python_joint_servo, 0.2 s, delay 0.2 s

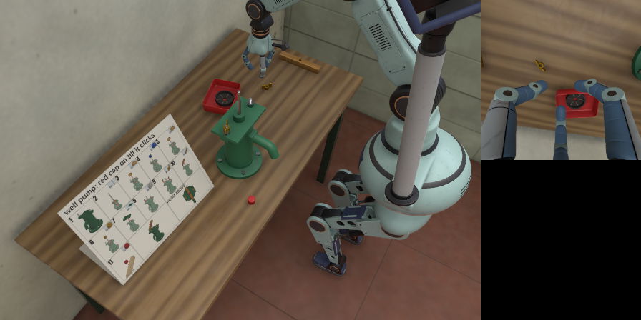R joints 5 27 94 1 49 -78, 498 -43 874, -2 0 -100, 30 95 -1, 49, tips 0 -33 147, 28 16 146, -28 16 146. Torso joints 210. Base. Camera -79 982 1897, 32 -50 -80, -84 -54 0
arm.servo_j([0.081, 0.477, 1.646, 0.014, 0.857, -1.355])
arm.gripper.move(0.049)
arm.move_thumb(0.000, -0.033, 0.147)
arm.move_index(0.028, 0.016, 0.146)
arm.move_middle(-0.028, 0.016, 0.146)
torso.move(0.210)
base.move(0.000, 0.000, 0.000)

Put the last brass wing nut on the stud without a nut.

arm.servo_j([0.189, 0.608, 1.666, 0.048, 0.700, -1.636])
